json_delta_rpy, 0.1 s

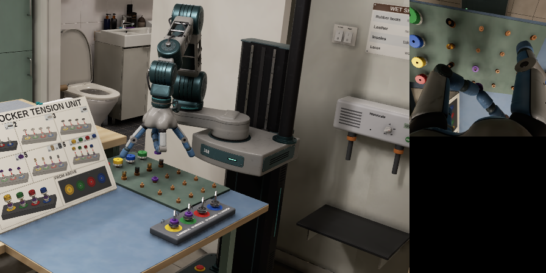R 445 -14 105, 0 -1 -100, 63 78 -1, 2, tips 0 -10 127, 108 0 150, 0 11 127, -107 0 151. Base. Camera 1753 1059 722, -78 -54 -31, -59 80 9

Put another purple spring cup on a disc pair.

{"arm": {"position": {"x": 2.5, "y": 21.2, "z": 0.0}, "rotation": {"roll": 0.1, "pitch": 0.0, "yaw": 3.9}, "grip": 0.00, "index": {"index_x": -0.9, "index_y": 0.0, "index_z": 0.0}}}
